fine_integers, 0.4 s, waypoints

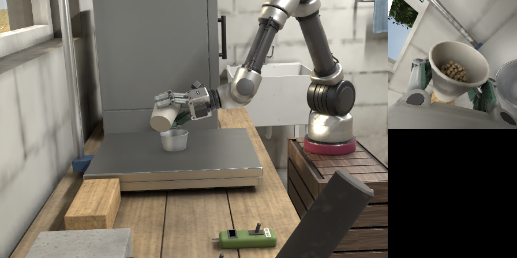R 836 151 167, 97 13 -19, -12 -41 -91, 74. Camera 744 1703 528, 0 -97 -26, -100 1 -4
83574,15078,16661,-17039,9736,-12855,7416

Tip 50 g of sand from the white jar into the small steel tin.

83545,14834,17469,-15529,10225,-12123,6989
